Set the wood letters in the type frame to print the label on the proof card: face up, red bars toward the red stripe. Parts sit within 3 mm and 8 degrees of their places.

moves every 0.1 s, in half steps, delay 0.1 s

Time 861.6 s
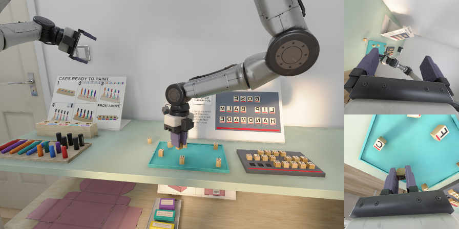C515 R511575408500600500572500570019e576492369 L413493466585542532540409512094e372487371

R627500474500460500500e584432483
R627500474500462500500e576430483
R629500473500462500500
R628502476500462500500
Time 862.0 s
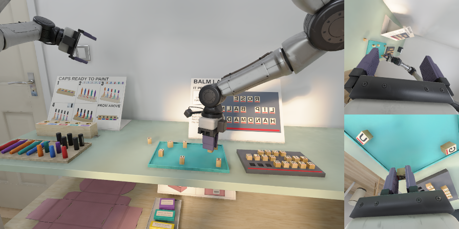C515 R538575403500600500549500587019e593477365 L413493466585542531540409512094e372486371

R627504474500462500500
R627506474500462500500
R615512475500466498500
R598516481500470500500
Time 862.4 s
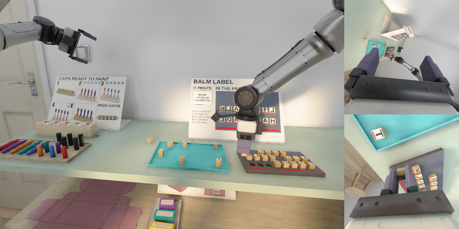C515 R565576397500600500524500597019e602465362 L413493466585542531540409512094e372487371

R569518487500478500500
R545514491500486500500
R517508496
R506502499500498500500
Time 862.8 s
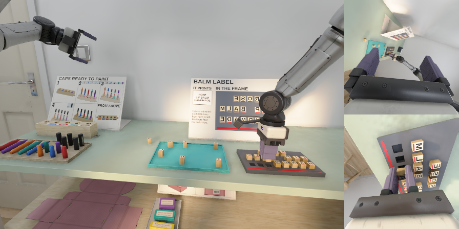C515 R578580394500600500510500600019e603463362 L413493466585542532540409512094e372487371

hold
hold
R498510500
R499518502
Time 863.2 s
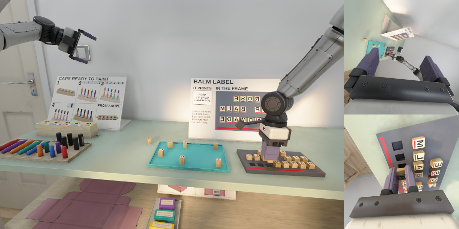C515 R578580394500600500510500600019e603463362 L413493466585542532540409512094e372487371

R499522502
R500520500
R501520498
R500518500
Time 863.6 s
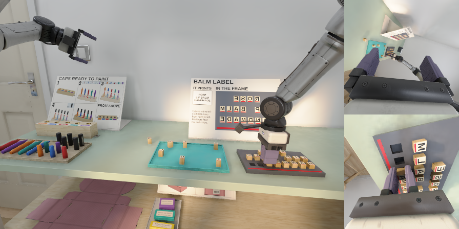C515 R578584394500600500510500600019e601466364 L413493466585542532540409512094e372487371

hold
hold
hold
hold
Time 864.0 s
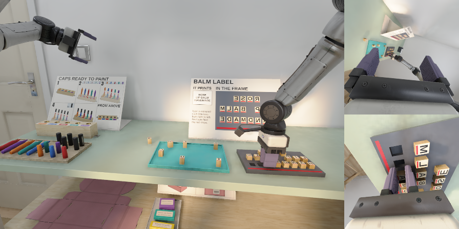C515 R578586395500600500510500600019e600467364 L413493466585542532540409512094e372487371

R500500500500498498510
hold
R500500500500500500500
hold
hold
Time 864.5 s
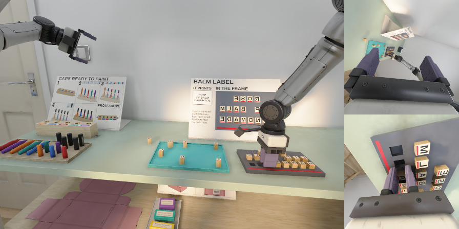C515 R578586395500600500509500600021e600467364 L413493466585542532540409512094e372487371

hold
hold
hold
R500478500
R498458500500500500503
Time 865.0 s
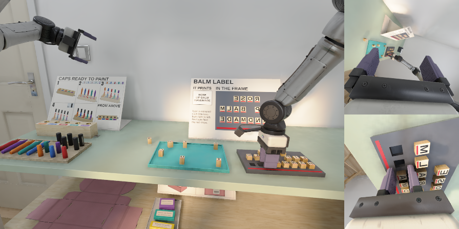C515 R578586394500600500509500600029e601466364 L413493466585542532540409512094e372487371

R491458506500504500500
R474478513500510500500
R446492524500518500500
R424498534500528500500e482532519
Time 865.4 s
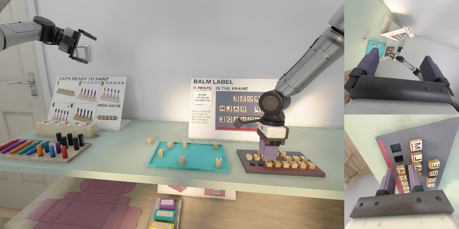C515 R575579396500600500514500599032e602465362 L413493466585542532540409512094e372487371

R404500545500536500500
R394502552500540500500
R387502551500540502500
R388500553500542500500
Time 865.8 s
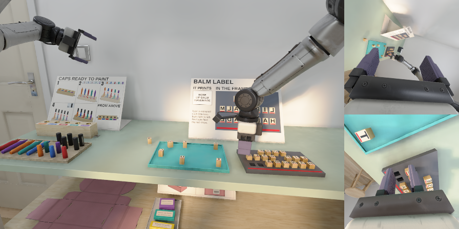C515 R555579406500600500539500592032e595475368 L413493466585542532540409512094e372487371

R388500553500542500500
R388500553500542500500
R389500551500542500500e429558537
R389500551500542500500e425554538
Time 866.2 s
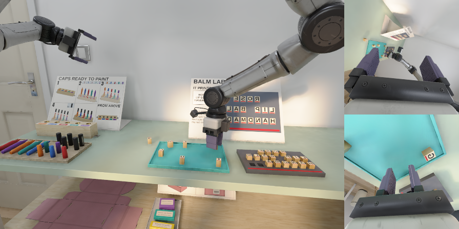C515 R531579417500600500565500576032e581488375 L413493466585542532540409512094e372487371

R388500553500542500500
R390500553500540500500
R401500548500536500500
R413500541502532500500
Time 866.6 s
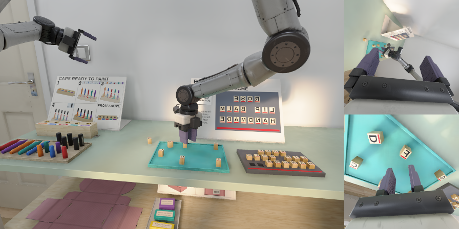C515 R508579428500600499584500554032e563498382 L413493466585542532540409512094e372487371

R439504528502524500500
R463506518500514500500
R485506508500506500500
hold
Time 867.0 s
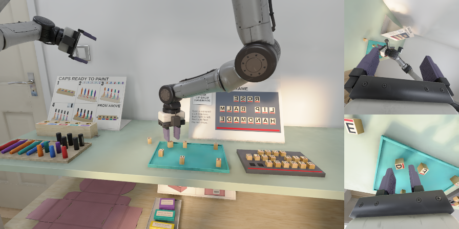C515 R497580433500600500591500541032e554502385 L413493466585542532540409512094e372487371

hold
hold
R500518500
R500532500500498500477
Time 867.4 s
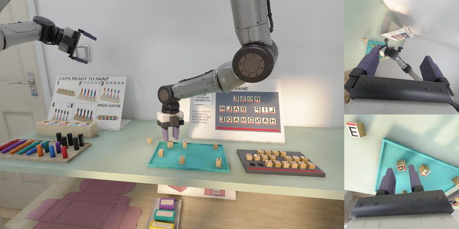C515 R497580434500600500591500541032e553502385 L413493466585542532540409512094e372487371

R500530500
R500516500
R500506500
hold
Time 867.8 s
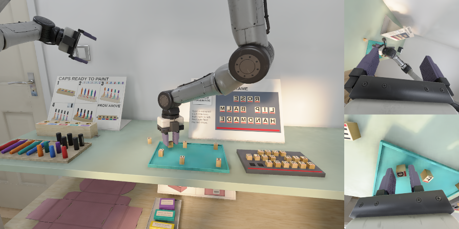C515 R497585433500600500591500541023e552503385 L413493466585542532540409512094e372487371

hold
R500500500500500500490
R500500500500500500491
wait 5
R500476500e515494502
